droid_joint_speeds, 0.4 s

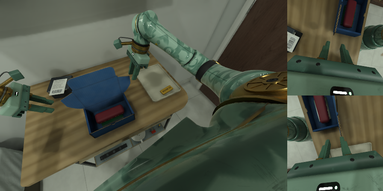R joints 47 42 -28 110 123 -134 15, 457 -233 1005, 6 31 -95, 99 -17 0, 30. L joints 56 21 -32 81 116 -128 -16, 530 123 980, -9 -49 -87, -99 17 0, 32. Torso joints 355. Base. Camera 118 -44 1381, 46 -35 -82, -60 -80 0

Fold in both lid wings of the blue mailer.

[0.09, -0.09, 0.00, -0.22, -0.01, -0.05, -0.10, 0.73, 0.03, -0.08, 0.05, -0.12, 0.02, 0.06, -0.08, 0.71, -0.003, 0.000, 0.000, 0.000]
